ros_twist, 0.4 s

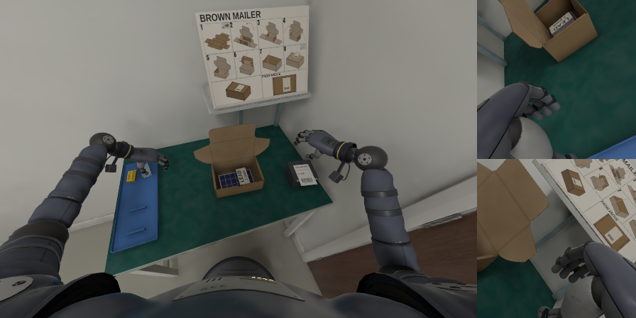R 544 -256 996, 46 16 -87, 63 63 45, 50, tips 15 14 125, 21 79 126, 4 79 125, -12 80 122, -28 82 109. L 529 375 867, -1 5 -100, -34 94 5, 65, tips 15 -6 124, 21 -87 125, 4 -86 126, -13 -87 122, -27 -89 109. Base. Head 0 52. Camera 125 0 1469, 62 0 -79, 0 -100 0

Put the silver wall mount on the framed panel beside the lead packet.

right_twist: {linear: {x: 0.000, y: 0.000, z: 0.000}, angular: {x: 0.00, y: 0.00, z: 0.00}}
right_gripper: {position: 0.050}
right_thumb: {thumb_x: 0.000, thumb_y: 0.000, thumb_z: 0.000}
right_index: {index_x: 0.000, index_y: 0.000, index_z: 0.000}
right_middle: {middle_x: 0.000, middle_y: 0.000, middle_z: 0.000}
right_ring: {ring_x: 0.000, ring_y: 0.000, ring_z: 0.000}
right_little: {little_x: 0.000, little_y: 0.000, little_z: 0.000}
left_twist: {linear: {x: 0.111, y: 0.206, z: -0.019}, angular: {x: 0.07, y: -0.42, z: 0.42}}
left_gripper: {position: 0.065}
left_thumb: {thumb_x: 0.000, thumb_y: 0.000, thumb_z: 0.000}
left_index: {index_x: 0.000, index_y: 0.000, index_z: 0.000}
left_middle: {middle_x: 0.000, middle_y: 0.000, middle_z: 0.000}
left_ring: {ring_x: 0.000, ring_y: 0.000, ring_z: 0.000}
left_little: {little_x: 0.000, little_y: 0.000, little_z: 0.000}
cmd_vel: {linear: {x: 0.000, y: 0.000}, angular: {z: 0.000}}
head: {pan: 0.00, tilt: 0.00}
